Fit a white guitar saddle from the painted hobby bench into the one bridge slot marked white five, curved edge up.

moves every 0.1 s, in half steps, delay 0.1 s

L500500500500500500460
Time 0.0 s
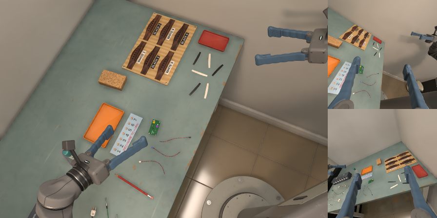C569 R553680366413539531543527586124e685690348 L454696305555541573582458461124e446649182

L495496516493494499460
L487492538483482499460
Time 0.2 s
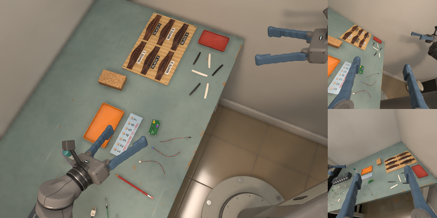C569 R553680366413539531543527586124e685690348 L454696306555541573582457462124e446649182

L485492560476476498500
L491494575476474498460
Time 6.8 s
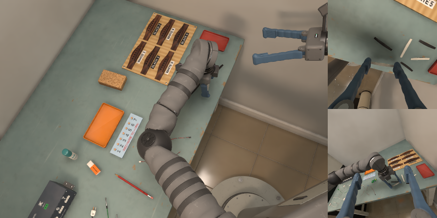C569 R550681367410537524537534586117e685693347 L520756372515599504524493597066e474692295

R462528521480486512460 L495426506513508452500
R460530524480486512460 L493426505513508452500
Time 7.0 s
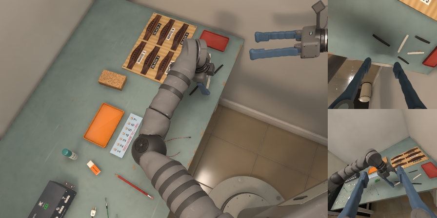C569 R548684369408535518532540586079e683695347 L520750372527596506525486596066e470693292

R460530524479486514460 L492424507512506453500
R460532524480484515478 L492422507512506453500
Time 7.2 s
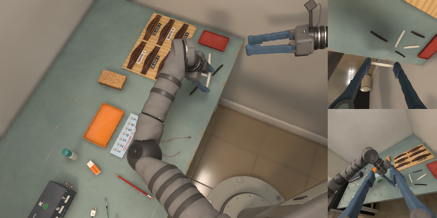C569 R545685370407534514529545585044e681698348 L519746372537593508525481595066e467694289

R460532524480484515500 L492424507512506453500
R460530524482486513500 L489424507512508453500
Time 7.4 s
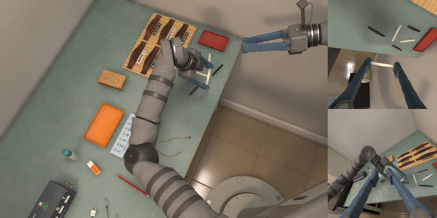C569 R541688373405530506522552583022e678701348 L519738373551585511524474593066e464694286

R458530523480486512500 L489424507512508453500
R458528520480486512500 L488422506513508452500
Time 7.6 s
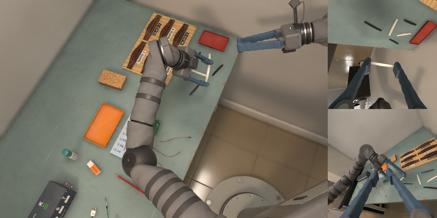C569 R538691375404527501516557580022e675705348 L518732374562578513522467592066e463695284

R457528519480484512500 L488422506513506452500
R453526516480484512500 L485422506515506453500
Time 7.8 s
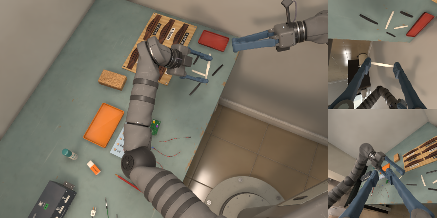C569 R535693376403523495511562578022e670708348 L517726374572568514519462590066e462696283

R453524514479484514500 L487422507514506454500
R451522509479486514500 L487424507512508453500
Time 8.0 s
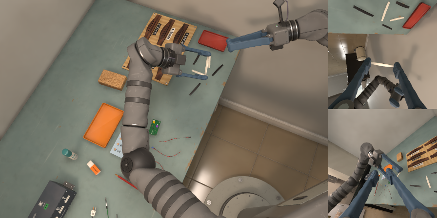C569 R531695378403520489505567574022e666711349 L516720375580558515515456588066e462697283

R449520505480486512500 L488422506512508453500
R452514502482486513500 L488422506512508453500e517508514
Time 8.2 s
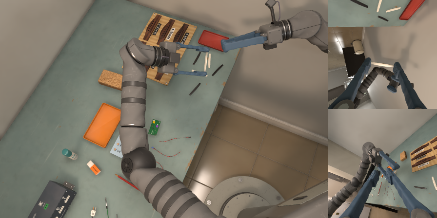C569 R528697378402516485501570571022e660714349 L515715375585550515512452587066e462697283

R457510499482484513500 L486424504512506453500
R464506497480484512500 L489434504512506453500
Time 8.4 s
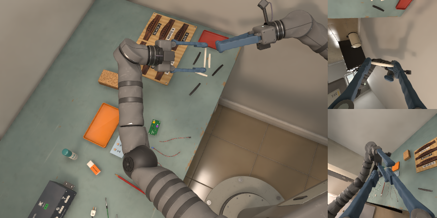C569 R523698378403511479494575566022e655716349 L513707375593535514507447585066e463697284

R468502495480486512500 L492448504512506456500
R466500491485490509500 L496466502509506466500
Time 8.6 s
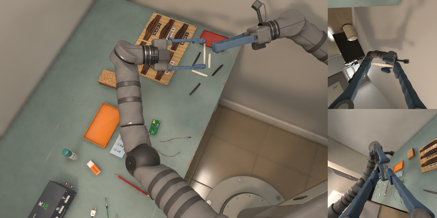C569 R520699378404506474489578562022e650718349 L513702376597522514501444583066e465698285

R463500488
R471500492
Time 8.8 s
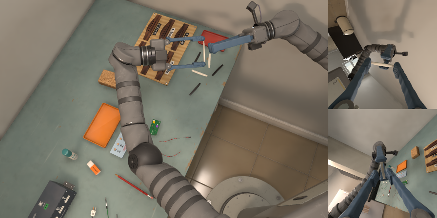C569 R518699378404503471485580558022e646719348 L512699376598513513497442581066e467699286

hold
L500500500
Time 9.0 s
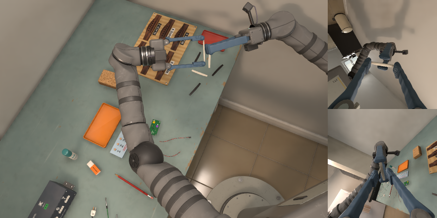C569 R515699377404502471484580557022e643720349 L512699376599511512496441581066e467699287

R498502499
hold
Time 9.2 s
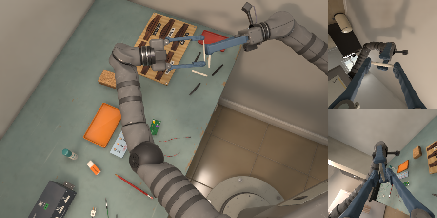C569 R515699377404502471484580557022e643720349 L512699376599510512496441581066e467699287

hold
hold
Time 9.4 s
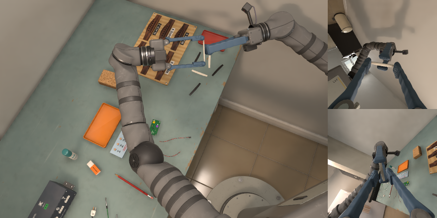C569 R515699377404502471484580557022e643720349 L512699376599510512496441581066e467699287

R488500496
R479500494500502500485
R478500492
